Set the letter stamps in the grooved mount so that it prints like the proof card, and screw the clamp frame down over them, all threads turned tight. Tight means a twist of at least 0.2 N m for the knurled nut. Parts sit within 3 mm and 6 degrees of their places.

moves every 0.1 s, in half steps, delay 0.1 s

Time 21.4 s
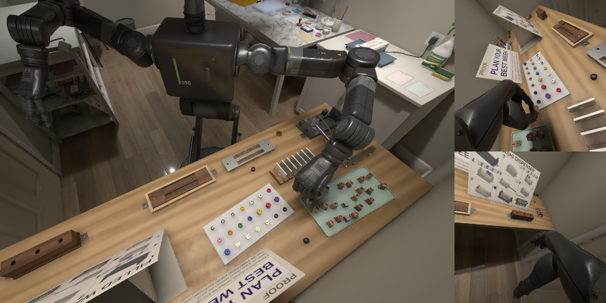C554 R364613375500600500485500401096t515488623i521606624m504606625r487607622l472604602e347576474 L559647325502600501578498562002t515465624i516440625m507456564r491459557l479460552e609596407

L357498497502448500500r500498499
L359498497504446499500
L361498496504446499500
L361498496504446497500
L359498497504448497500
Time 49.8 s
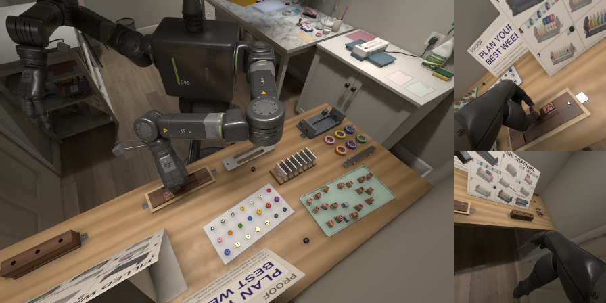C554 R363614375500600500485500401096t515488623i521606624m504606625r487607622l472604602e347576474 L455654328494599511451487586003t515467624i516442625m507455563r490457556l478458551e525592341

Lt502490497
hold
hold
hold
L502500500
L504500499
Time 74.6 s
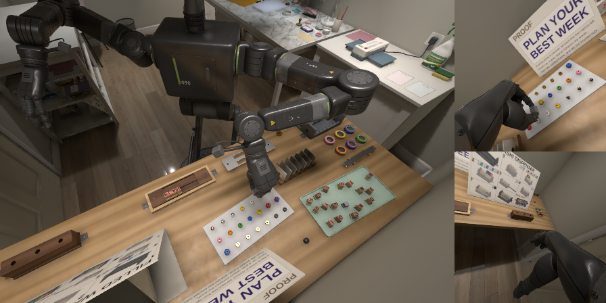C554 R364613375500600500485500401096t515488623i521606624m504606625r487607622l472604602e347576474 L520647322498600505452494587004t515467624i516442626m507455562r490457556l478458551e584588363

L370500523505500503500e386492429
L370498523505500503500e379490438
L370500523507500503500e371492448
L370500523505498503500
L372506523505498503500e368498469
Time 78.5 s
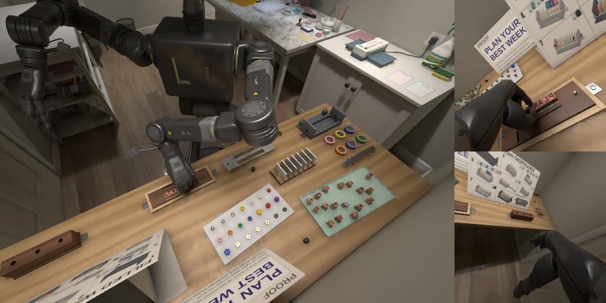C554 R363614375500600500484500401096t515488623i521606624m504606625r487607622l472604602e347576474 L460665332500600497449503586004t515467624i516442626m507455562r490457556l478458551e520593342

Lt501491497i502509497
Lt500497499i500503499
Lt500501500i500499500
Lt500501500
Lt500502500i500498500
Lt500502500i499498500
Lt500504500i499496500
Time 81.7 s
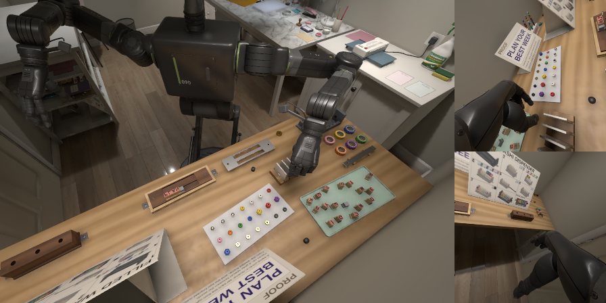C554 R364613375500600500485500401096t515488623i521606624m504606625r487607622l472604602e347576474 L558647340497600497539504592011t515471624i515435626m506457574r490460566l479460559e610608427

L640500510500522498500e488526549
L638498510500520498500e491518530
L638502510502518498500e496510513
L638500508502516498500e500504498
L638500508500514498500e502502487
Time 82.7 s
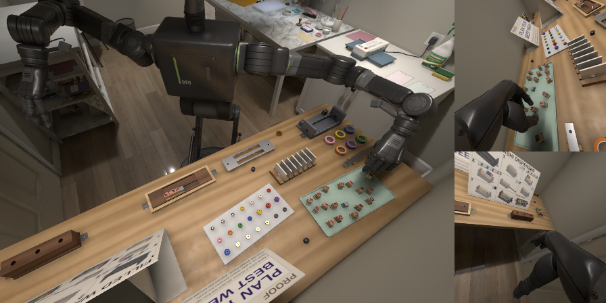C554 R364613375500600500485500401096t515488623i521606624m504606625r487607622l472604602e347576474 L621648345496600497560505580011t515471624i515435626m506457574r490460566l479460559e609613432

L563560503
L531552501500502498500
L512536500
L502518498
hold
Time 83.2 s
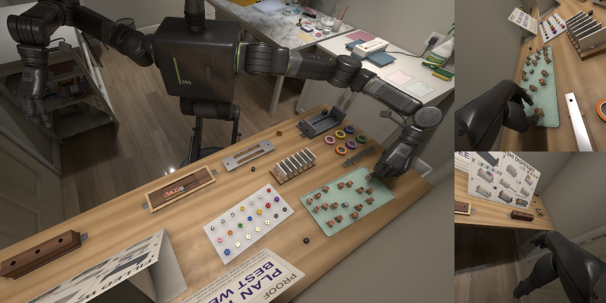C554 R364613375500600500485500401096t515488623i521606624m504606625r487607622l472604602e347576474 L636660346497600497562504578011t515471624i515435626m506457574r490460566l479460559e610610426

L498500498
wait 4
L495498497
L493498495
hold
hold
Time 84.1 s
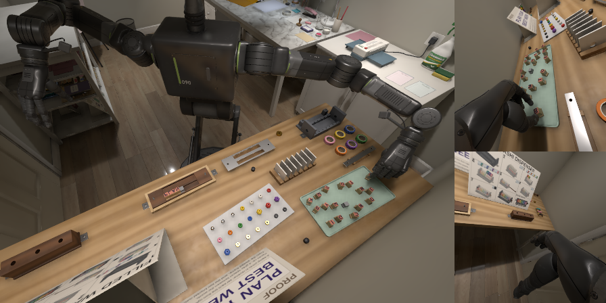C554 R364613375500600500485500401096t515488623i521606624m504606625r487607622l472604602e347576474 L636662346497600497562504579011t515471624i515435626m506457574r490460566l479460559e610610426

hold
L500510500
L500522500502502498500
L500526500e499508496
L500520498500502500500
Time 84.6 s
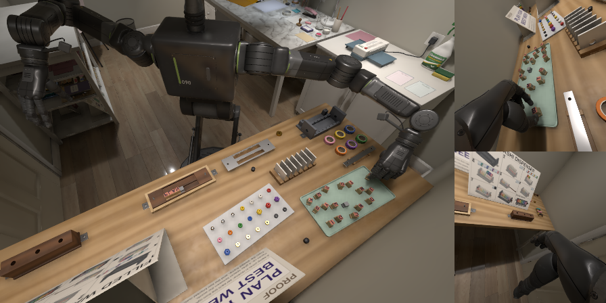C554 R364613375500600500485500401096t515488623i521606624m504606625r487607622l472604602e347576474 L636664346498600497562504578011t515471624i515435626m506457574r490460566l479460559e610610425

L500512498
hold
hold
hold
Lt500495500i500507499
hold
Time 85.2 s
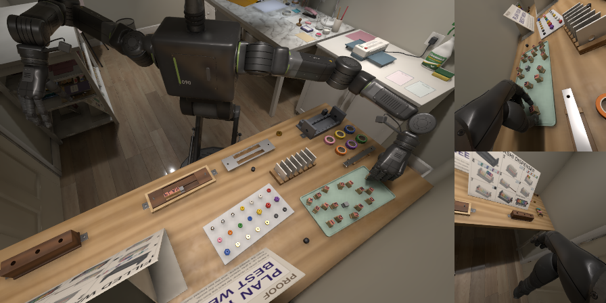C554 R364613375500600500485500401096t515488623i521606624m504606625r487607622l472604602e347576474 L636667346497600497563504578011t515471624i515435626m506457574r490460566l479460559e610611425

Lt500495500i500507500
Lt500498500
Lt501496499i501504499
Lt501492497i502508496m500500497r500500497l500500498
Lt501488496i502511495
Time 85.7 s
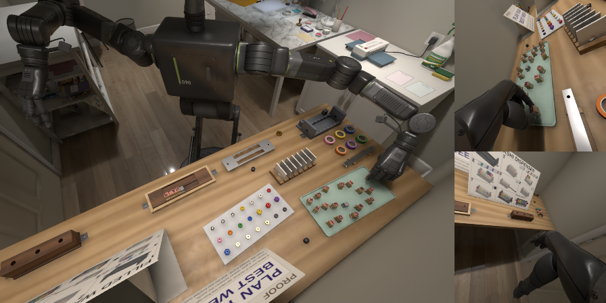C554 R364613375500600500485500401096t515488623i521606624m504606625r487607622l472604602e347576474 L636667346497600497563504578004t515468625i516441626m506456574r490460566l479460559e610611425

L498498498l500500497
L498490498t501488497i501510497m501500497r500500497
L498478498l501500498
L496456499m500500497r500500497l501499498
L492434499502502498500t501489497m500500497r500500497l500499498
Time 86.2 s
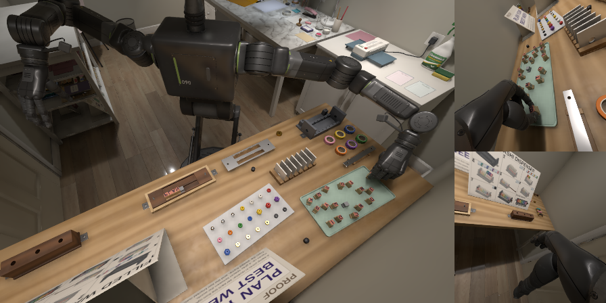C554 R364613375500600500485500401096t515488623i521606624m504606625r487607622l472604602e347576474 L636664346497600497563504578003t515466624i516441625m507456569r490460561l479460556e610611425

L465420496502510498500
L428420493502522500500i502511496m500500497r500499497l500500498
L391438491502532500500
L370464489504538497500m500500497l500499498e499506506
L360486489504540497500m500500497r499499498l500499498e498508502
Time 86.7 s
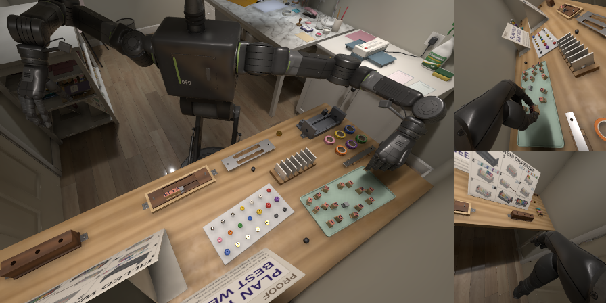C554 R364613375500600500485500401096t515488623i521606624m504606625r487607622l472604602e347576474 L621648345499600498574502568003t515466624i516441625m507456566r491459558l479460553e610610427

L357496487504540497500e501500492
L357498487502540500500e501492486
L357500487502542500500e503484473
L356498489502542500500e504478463
L356500489502542498500e503470451
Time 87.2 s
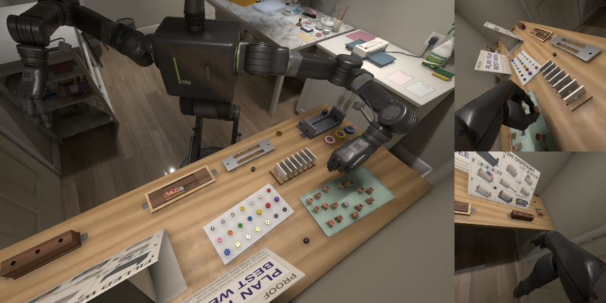C554 R364613375500600500485500401096t515488623i521606624m504606625r487607622l472604602e347576474 L588647343501600500592499540003t515466624i516441625m507456563r490458556l478459551e610609425

L356500489502542498500e499466437
L357500487502540498500
L357498487500540498500
L358500489500540498500
L358500489500542498500
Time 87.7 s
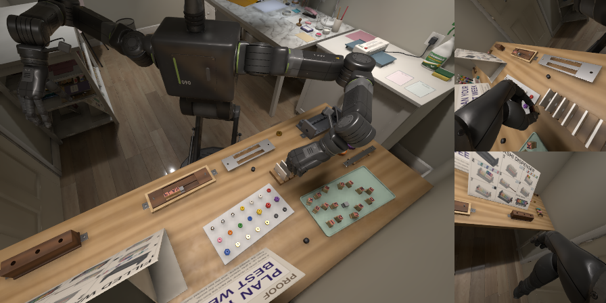C554 R364613375500600500485500401096t515488623i521606624m504606625r487607622l472604602e347576474 L555647341505600500600495507003t515466624i516441625m507456563r490458556l478459551e610600410

L357500487500542498500
L355500487500542498500e443440376
L357500487500540498500e429440377
L360500489500540498500e413446377
L358500489500540498500e402460381
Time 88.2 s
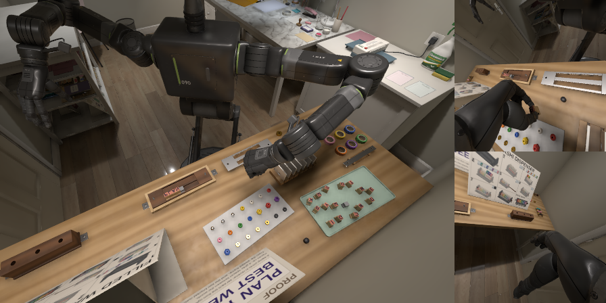C554 R364613375500600500485500401096t515488623i521606624m504606625r487607622l472604602e347576474 L521647338508600498596492473003t515466624i516441625m507456563r490458556l478459551e599586382

L360500489498540498500e393472391
L360498489498540498500e380476399
L360500489498540498500e372484409
L360500490498540498500e362492419
L362498490498540498500e358502432
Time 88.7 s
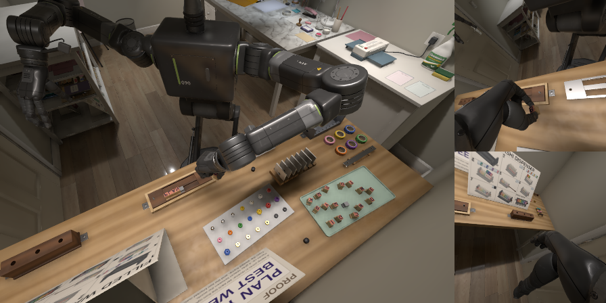C554 R364614375500600500485500401096t515488623i521606624m504606625r487607622l472604602e347576474 L488647336509599495582489443003t515466624i516441625m507456563r490458556l478459551e572579356

L362498492498540498500e352506445
L364500490496540501500e348512458
L364506492496540501500e342520471
L381516493496536499500e357526485
L408530496498528498500e383534494
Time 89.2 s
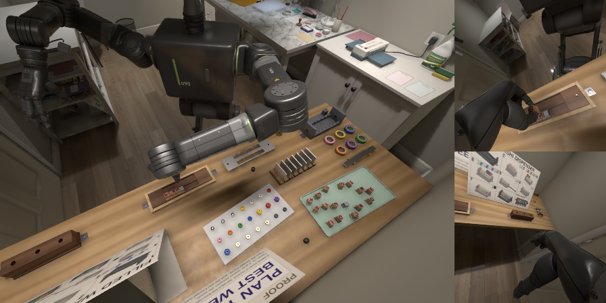C554 R363614375500600500485500401096t515488623i521606624m504606625r487607622l472604602e347577474 L454648333508599490558487420003t515466624i516441625m507456563r490458556l478459551e536581343

L447540497498518500500e429536499
L477540498e467528500
L498524498
L504512499
hold
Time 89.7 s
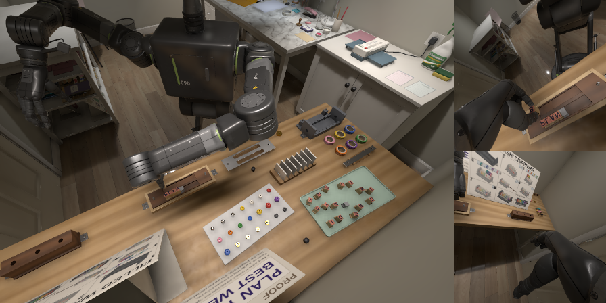C554 R364614375500600500485500401096t515488623i521606624m504606625r487607622l472604602e347576474 L444656333507599488549486414003t515466624i516441625m507456563r490458556l478459551e519587342

hold
hold
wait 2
L504498501
L507498503
hold
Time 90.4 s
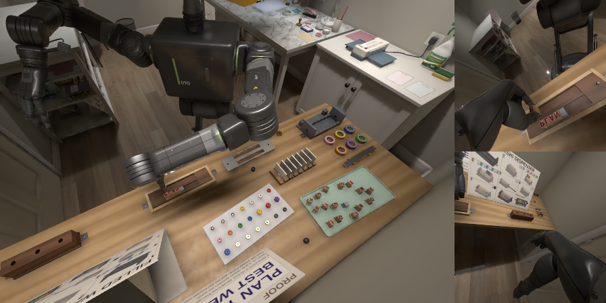C554 R364614375500600500485500401096t515488623i521606624m504606625r487607622l472604602e347576474 L445656333507599488549486414003t515466624i516441625m507456563r490458556l478459551e520588342

hold
hold
L498510502496494501500
L496522503492490501500t502489497m500499500r500499500
L498528502492492501500
L500522502496496501500
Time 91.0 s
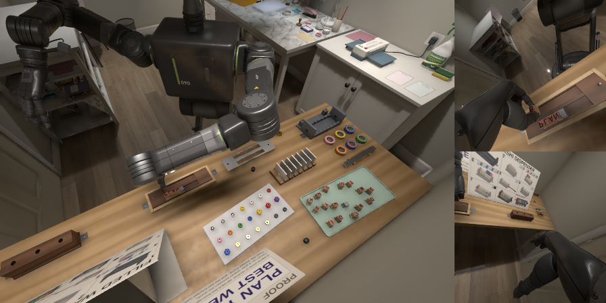C554 R364614375500600500485500401096t515488623i521606624m504606625r487607622l472604602e347576474 L444657333507599487551485415003t515466624i516441625m507456563r490458556l478459551e521588342

L500516502
L500512500
L502508500
L502506500
L500504502
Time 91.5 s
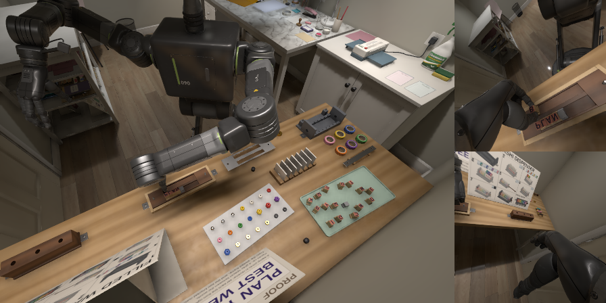C554 R364614375500600500485500401096t515488623i521606624m504606625r487607622l472604602e347576474 L444662333508599485554483417003t516467624i516442625m507455563r490458556l478459551e520590342

L498502502
L498504500
L498504498
hold
hold
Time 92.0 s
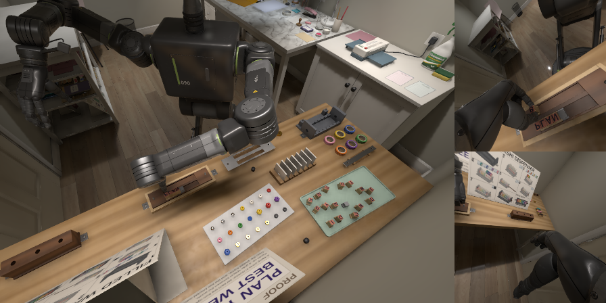C554 R364614375500600500485500401096t515488623i521606624m504606625r487607622l472604602e347576474 L443664333508599485554483417003t516467624i516442625m507455563r490458556l478459551e520591342

hold
hold
hold
L500498502
hold
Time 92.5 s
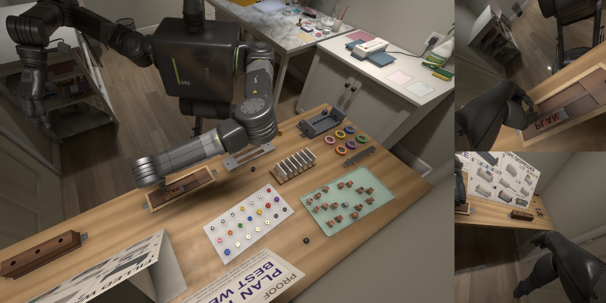C554 R364614375500600500485500401096t515488623i521606624m504606625r487607622l472604602e347576474 L443664333508599485553483417003t516467624i516442625m507455563r490458556l478459551e520591342

hold
L500498500
hold
hold
L505496503
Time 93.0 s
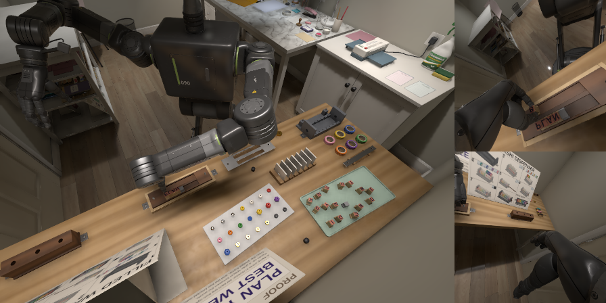C554 R364614375500600500485500401096t515488623i521606624m504606625r487607622l472604602e347576474 L443664333508599485553483417003t516467624i516442625m507455563r490458556l478459551e519591342

L507492505501500504500
L511486502505504519500e538504497
L513482502510506535500e560518495
L512484500508506531500e554522496
Le524514498
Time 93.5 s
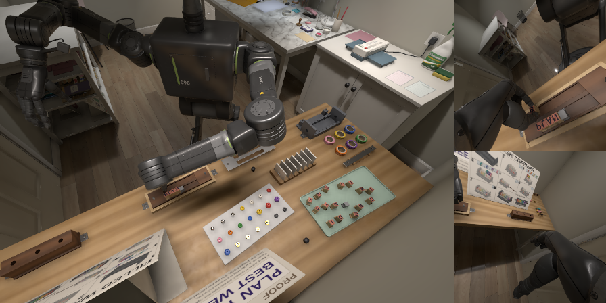C554 R363614375500600500484500401096t515488623i521606624m504606625r487607622l472604602e347576474 L444661334493599488553494415003t516467624i516442625m507455563r490458556l478459551e526592341

hold
hold
hold
L498504500495500481500
L496508501489498463500
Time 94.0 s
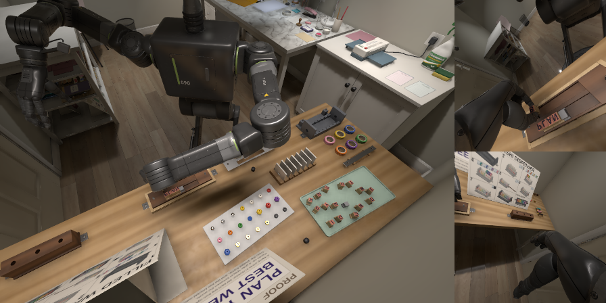C554 R363614375500600500484500401096t515488623i521606624m504606625r487607622l472604602e347576474 L444661334490599489552496415003t516467624i516442625m507455563r490458556l478459551e529593341

L492508501490498465500
L496508501
L500506502
L502504502
L500504502t502488496i501509497
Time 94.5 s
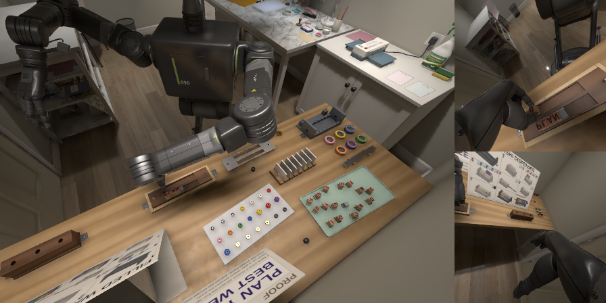C554 R363614375500600500484500401096t515488623i521606624m504606625r487607622l472604602e347576474 L443663333508598484551482416003t516467624i516442625m507455563r490458556l478459551e519590342

L498506500
hold
L498502500
hold
hold
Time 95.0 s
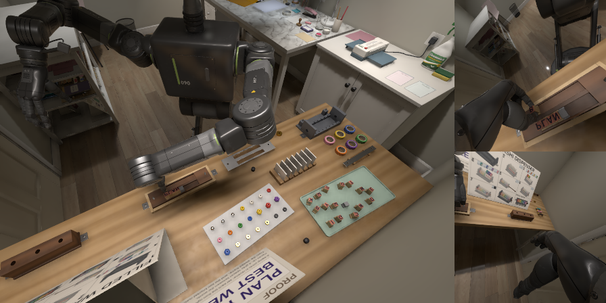C554 R364614375500600500485500401096t515488623i521606624m504606625r487607622l472604602e347576474 L443664333508598484551482416004t516467624i516442625m507455563r490458556l478459551e519591342

hold
Lt501494499i501505499
L501498504t500501500i500501500
Li500499500
Lt500501500i499498500
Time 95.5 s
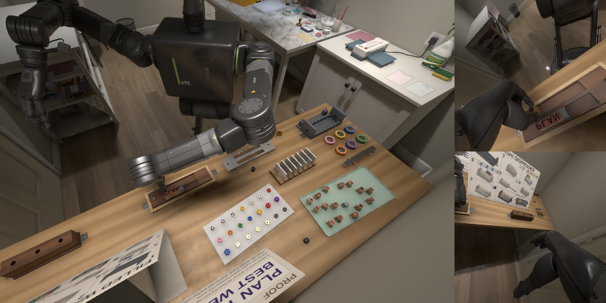C554 R364614375500600500485500401096t515488623i521606624m504606625r487607622l472604602e347576474 L443664334508598484551482416006t516469625i516442625m507455563r490458556l478459551e518591342

L502498500t500501500i499497500
Lt500502500i499497500
Li500498500
Li500498500m500500502r500501502l500501501
Li500498500m500499504r500503503l501503503
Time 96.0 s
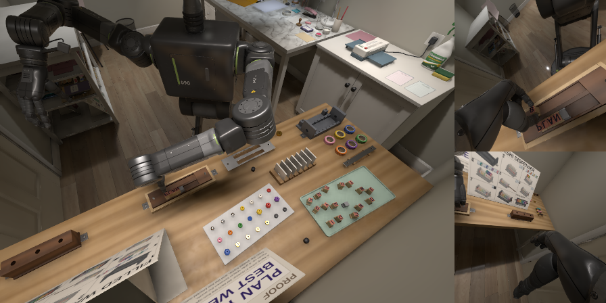C554 R363614375500600500484500401096t515488623i521606624m504606625r487607622l472604602e347576474 L443664334508598484551482416009t515471625i515438625m507455563r490458556l478459551e518591342

Lm500500505r500502506l500502505
L502492500i500499500m500503506r500501504l500501503
L502478500m499502506r500500503l500500502e498482502
L506456501r500500502l501500502e507470503
L516434501502496500500m500499503r500500502e517458503
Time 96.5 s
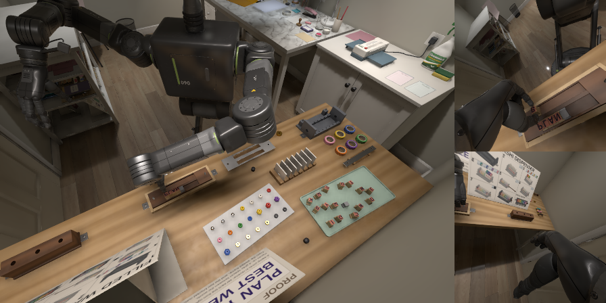C554 R364614375500600500485500401096t515488623i521606624m504606625r487607622l472604602e347576474 L443662333508598484551482416010t515471625i516436625m506457571r490460562l478461556e518590342

L544426498504488499500m500500502r500500502e547456502
L582432495506476499500m500500502r500500502l500500502e588452505
L616452491508466499500r500500502e621466507
L634476490510462498500r500500502l500500502e635476518
L641492491512460498500e637492526
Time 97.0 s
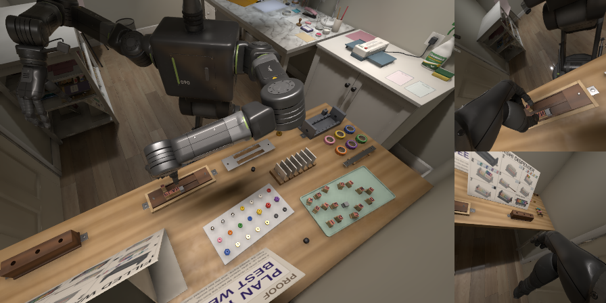C554 R363614375500600500485500401096t515488623i521606624m504606625r487607622l472604602e347576474 L456648333510599488562484423010t515471625i516436625m506457574r490460565l479461558e534580343

L641498491512460498500e635496537
L641498491512460500500e630502546
L640498489510460500500e628508556
L643500491510460500500e621510566
L643500491510460500500e612516571
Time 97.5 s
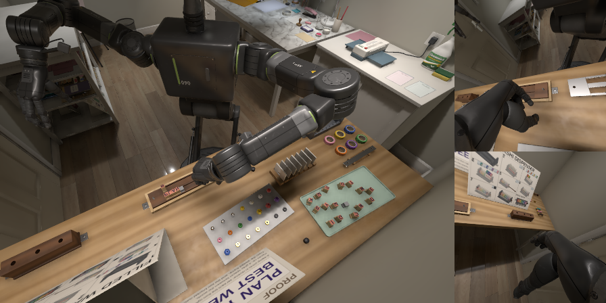C554 R364614375500600500485500401096t515488623i521606624m504606625r487607622l472604602e347576474 L489647331512599501584490447010t515471625i516436625m506457574r490460566l479461559e566579353

L643500491511460502500e603520577
L643500491511460502500e596526582
L643500491509460504500e584526584
L642498489509460504500e574524586
L642500489509460504500e561526580
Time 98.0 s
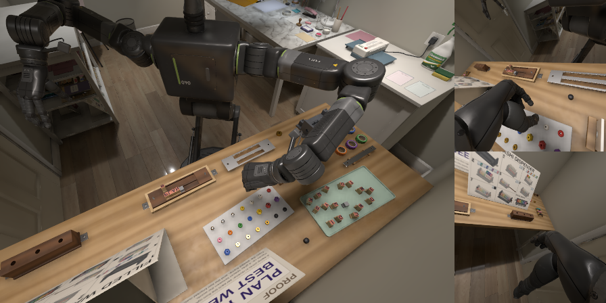C554 R364613375500600500485500401096t515488623i521606624m504606625r487607622l472604602e347576474 L523647329508599512597495477010t515471625i516436625m506457574r490460566l479461559e591584372

L642498489509460504500e550526574
L643500491509460504500
L641500491509460504500
L639510491507460505500
L636526490507462505500
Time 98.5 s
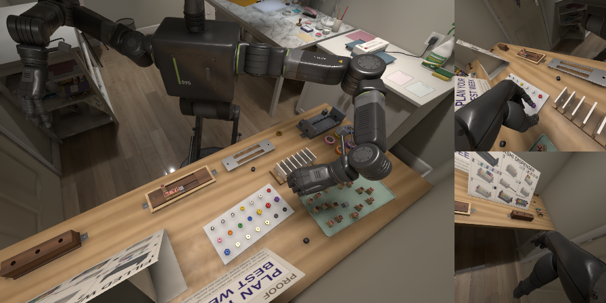C554 R364613375500600500485500401096t515488623i521606624m504606625r487607622l472604602e347576474 L560647328496598520599501513010t515471625i516436625m506457574r490460566l479461559e603591390

L616546491505468505500
L582558493505476503500
L548560495502486502500
L520548496
L504528497
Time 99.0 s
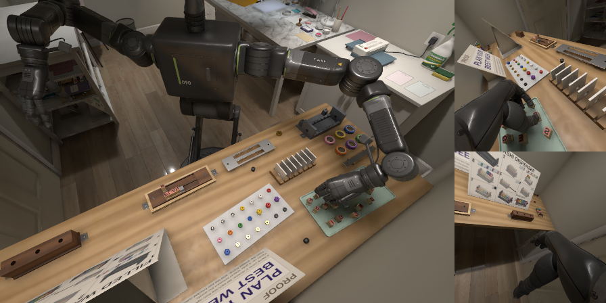C554 R364613375500600500485500401096t515488623i521606624m504606625r487607622l472604602e347576474 L582659327487597522594504534010t515471625i516436625m506457574r490460566l479461559e606596395

L498512498
hold
hold
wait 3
L497498494
hold
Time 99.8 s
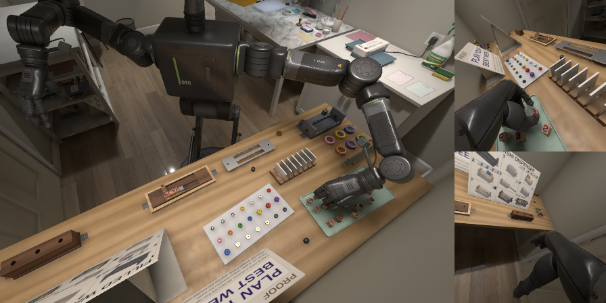C554 R364613375500600500485500401096t515488623i521606624m504606625r487607622l472604602e347576474 L582662327488597522594504534010t515471625i516436625m506457574r490460566l479461559e605596394

hold
L498500498
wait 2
L500486500
L496472499
L474464501500506498500
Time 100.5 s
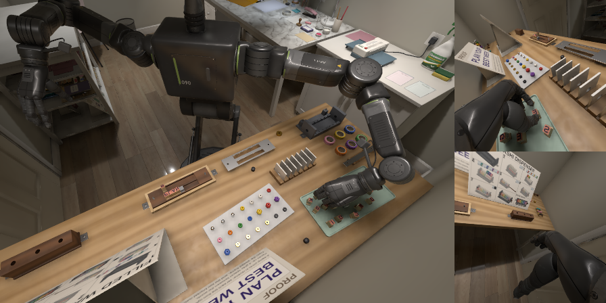C554 R364613375500600500485500401096t515488623i521606624m504606625r487607622l472604602e347576474 L582661326488597522594504534010t515471625i516436625m506457574r490460566l479461559e605596393

L443470502499516496500
L403482505497528492500
L373492504494536491500
L355498508494540491500e479482451
L353498508494542491500e471476438
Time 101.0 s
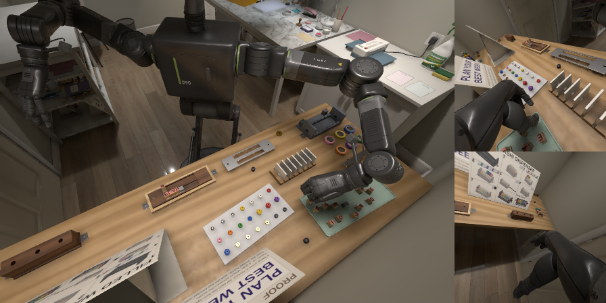C554 R364613375500600500485500401096t515488623i521606624m504606625r487607622l472604602e347576474 L566656327495598521598501519010t515471625i516436625m506457574r490460566l479461559e604595392

L353498508495542493500e461472430
L355500510493542493500e449476422
L355498510493542493500e440474417
L356498512491542494500e430476413
L355500510491542496500e417478413
